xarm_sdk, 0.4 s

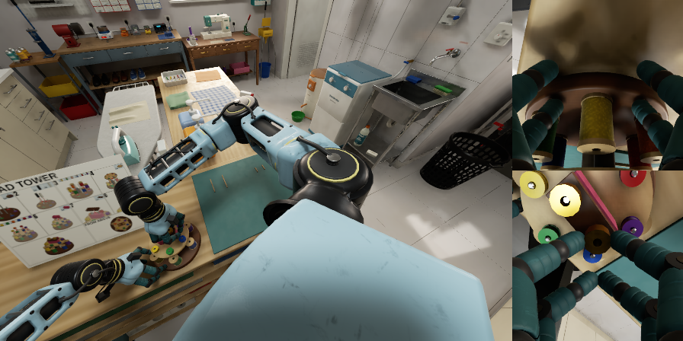R 419 -103 136, -1 0 -100, 31 -95 0, 17, tips 19 -17 130, 19 17 131, -19 7 128, -19 -7 128. L 457 6 26, -4 -35 -94, 99 -10 0, 60, tips 19 38 131, 19 -38 131, -19 -38 131, -19 39 131. Base. Head -60 50. Camera 91 -66 684, 32 -55 -77, -86 -51 0
right.set_servo_cartesian([419.2, -103.3, 135.9, 180.0, 0.4, 17.9])
right.set_gripper_position(130)
right.move_thumb(18.5, -16.5, 130.5)
right.move_index(18.6, 16.7, 130.8)
right.move_middle(-18.6, 7.2, 128.2)
right.move_ring(-18.6, -6.9, 128.4)
left.set_servo_cartesian([457.2, 6.1, 26.2, -179.9, 20.7, 84.0])
left.set_gripper_position(453)
left.move_thumb(18.6, 37.7, 131.2)
left.move_index(18.6, -38.0, 131.0)
left.move_middle(-18.6, -38.2, 131.2)
left.move_ring(-18.6, 38.5, 131.0)
base.move(0.0, 0.0, 0.0)
head.move(-59.7, 50.5)

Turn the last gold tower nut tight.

right.set_servo_cartesian([434.6, -116.9, 135.5, 180.1, 0.4, 79.8])
right.set_gripper_position(156)
right.move_thumb(18.4, -18.5, 130.3)
right.move_index(18.6, 18.6, 130.5)
right.move_middle(-18.6, 11.0, 128.5)
right.move_ring(-18.6, -11.6, 128.8)
left.set_servo_cartesian([456.7, 6.4, 19.7, -180.0, 20.0, 84.1])
left.set_gripper_position(457)
left.move_thumb(18.6, 38.0, 131.2)
left.move_index(18.6, -38.3, 131.1)
left.move_middle(-18.6, -31.5, 131.9)
left.move_ring(-18.6, 30.5, 131.0)
head.move(-59.6, 50.5)
